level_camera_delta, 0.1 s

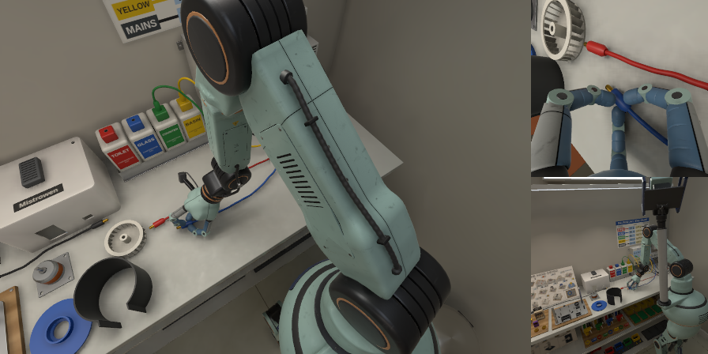R -224 686 271, -58 79 -22, 73 62 28, 14, tips 0 -14 131, 14 6 132, -14 6 132. Base. Head -32 58. Camera 695, 0 85 53, 100 0 0

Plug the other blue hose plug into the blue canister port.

R500492499500500500486t500501500i492497495m507497495 B500500500
